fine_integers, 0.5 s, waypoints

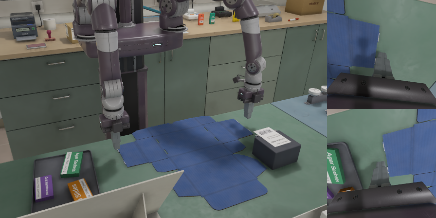R 426 -204 56, 0 0 -100, 1 100 0, 0. L 424 375 54, -1 0 -100, 1 100 0, 0. Base. Camera 1343 -424 689, -81 36 -46, 40 92 1
42624,-20359,5552,112,31381,16,0,42404,37539,5441,-129,-31309,62,0,0,0,0

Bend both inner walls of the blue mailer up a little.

42620,-20376,5534,109,31378,21,46,42261,37359,5529,-63,-31390,-14,34,-16,15,0
